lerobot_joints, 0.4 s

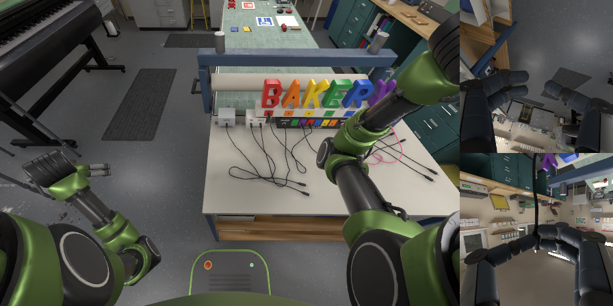R joints 19 55 141 -67 -109 -121, 451 -500 546, 71 -62 -32, 64 77 -7, 2, tips 0 -9 125, 12 10 130, -12 10 131. L joints 43 7 134 -11 -104 -120, 425 487 123, 48 -12 -87, -10 98 -19, 21, tips 0 20 130, 12 -18 131, -12 -18 131. Torso joints 534. Base. Head 0 55. Camera 106 0 709, 57 0 -82, 0 -100 0
{"right_j1.pos": 18.7, "right_j2.pos": 55.5, "right_j3.pos": 141.4, "right_j4.pos": -67.3, "right_j5.pos": -108.6, "right_j6.pos": -121.3, "right_grip.pos": 1, "right_thumb_x.pos": 0.0, "right_thumb_y.pos": -9.0, "right_thumb_z.pos": 125.0, "right_index_x.pos": 11.5, "right_index_y.pos": 9.8, "right_index_z.pos": 130.2, "right_middle_x.pos": -11.5, "right_middle_y.pos": 9.9, "right_middle_z.pos": 131.0, "left_j1.pos": 42.8, "left_j2.pos": 7.1, "left_j3.pos": 133.9, "left_j4.pos": -11.1, "left_j5.pos": -103.8, "left_j6.pos": -120.5, "left_grip.pos": 16, "left_thumb_x.pos": 0.0, "left_thumb_y.pos": 19.6, "left_thumb_z.pos": 129.5, "left_index_x.pos": 11.5, "left_index_y.pos": -18.2, "left_index_z.pos": 130.7, "left_middle_x.pos": -11.5, "left_middle_y.pos": -18.1, "left_middle_z.pos": 130.8, "t1.pos": 534.1, "forward.pos": 0.0, "left.pos": 0.0, "turn_left.pos": 0.0, "pan.pos": -0.1, "tilt.pos": 55.0}

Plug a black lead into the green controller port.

{"right_j1.pos": 12.4, "right_j2.pos": 40.1, "right_j3.pos": 140.7, "right_j4.pos": -64.6, "right_j5.pos": -108.4, "right_j6.pos": -119.8, "right_grip.pos": 0, "right_thumb_x.pos": 0.0, "right_thumb_y.pos": 7.0, "right_thumb_z.pos": 114.0, "right_index_x.pos": 11.5, "right_index_y.pos": -6.2, "right_index_z.pos": 119.8, "right_middle_x.pos": -11.5, "right_middle_y.pos": -8.3, "right_middle_z.pos": 119.6, "left_j1.pos": 42.9, "left_j2.pos": 7.1, "left_j3.pos": 133.9, "left_j4.pos": -11.0, "left_j5.pos": -103.8, "left_j6.pos": -120.5, "left_grip.pos": 16, "left_thumb_x.pos": 0.0, "left_thumb_y.pos": 19.5, "left_thumb_z.pos": 129.6, "left_index_x.pos": 11.5, "left_index_y.pos": -17.9, "left_index_z.pos": 130.6, "left_middle_x.pos": -11.5, "left_middle_y.pos": -18.8, "left_middle_z.pos": 130.6, "t1.pos": 534.2, "forward.pos": 0.0, "left.pos": 0.0, "turn_left.pos": 0.0, "pan.pos": 0.0, "tilt.pos": 55.0}
